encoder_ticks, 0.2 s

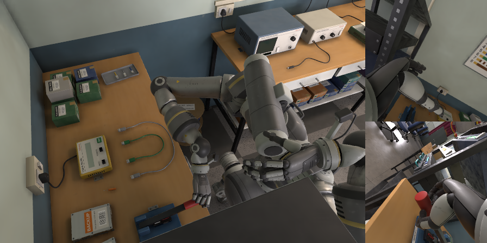R joints 117 34 -100 136 35 -44 32, 505 83 89, 34 23 -91, 4 97 25, 16, tips 14 19 90, 14 59 91, 5 36 62, -8 34 56, -18 33 50. L joints 148 64 -29 137 92 -98 135, 437 166 546, 54 -78 -30, -83 -55 -7, 81, tips 13 10 103, 18 -89 104, 3 -89 105, -11 -90 102, -24 -88 86. Torso joints 128. Camera 690 371 1004, -22 -57 -79, -93 36 1
3374,2431,915,3600,2451,1550,2412,16,14,19,90,14,59,91,5,36,62,-8,34,56,-18,33,50,3733,2771,1719,3602,3098,936,3581,81,13,10,103,18,-89,104,3,-89,105,-11,-90,102,-24,-88,86,128

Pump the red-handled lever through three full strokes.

3312,2432,885,3594,2332,1554,2410,17,14,18,90,14,60,91,5,36,63,-9,34,56,-18,33,51,3733,2772,1719,3602,3098,937,3581,81,13,10,103,18,-89,104,3,-89,105,-11,-90,102,-24,-88,86,128
